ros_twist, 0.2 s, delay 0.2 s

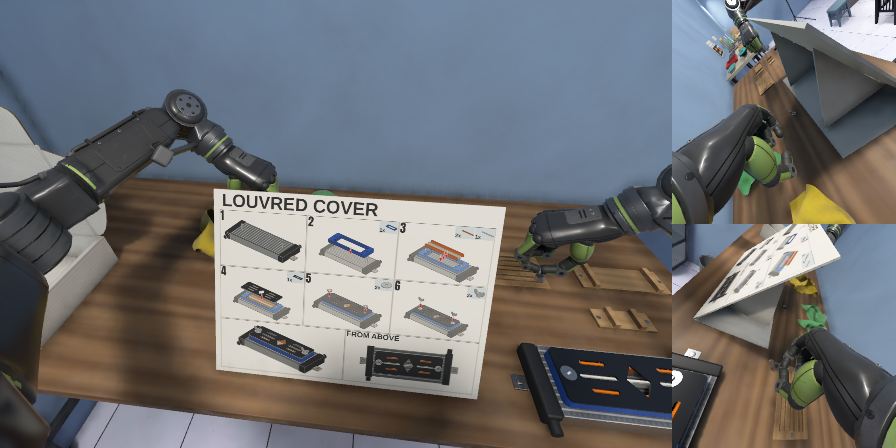R 542 -200 121, 1 7 -100, 7 100 7, 0, tips 18 38 106, 20 51 108, 6 45 63, -10 42 56, -22 42 51. L 532 302 139, -1 -9 -100, -8 99 -8, 12, tips 17 -27 107, 18 -66 108, 6 -43 74, -10 -40 66, -21 -39 59. Base. Camera 104 23 528, 73 22 -64, 28 -96 0

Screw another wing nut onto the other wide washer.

right_twist: {linear: {x: 0.001, y: 0.003, z: 0.000}, angular: {x: 0.00, y: 0.00, z: 0.00}}
right_gripper: {position: 0.000}
right_thumb: {thumb_x: 0.000, thumb_y: 0.000, thumb_z: 0.000}
right_index: {index_x: 0.000, index_y: 0.000, index_z: 0.000}
right_middle: {middle_x: 0.000, middle_y: 0.000, middle_z: 0.000}
right_ring: {ring_x: 0.000, ring_y: 0.000, ring_z: 0.000}
right_little: {little_x: 0.000, little_y: 0.000, little_z: 0.000}
left_twist: {linear: {x: 0.002, y: 0.004, z: -0.003}, angular: {x: -0.01, y: 0.00, z: 0.00}}
left_gripper: {position: 0.012}
left_thumb: {thumb_x: 0.000, thumb_y: 0.000, thumb_z: 0.000}
left_index: {index_x: 0.000, index_y: 0.000, index_z: 0.000}
left_middle: {middle_x: 0.000, middle_y: 0.000, middle_z: 0.000}
left_ring: {ring_x: 0.000, ring_y: 0.000, ring_z: 0.000}
left_little: {little_x: 0.000, little_y: 0.000, little_z: 0.000}
cmd_vel: {linear: {x: -0.052, y: 0.168}, angular: {z: -0.59}}
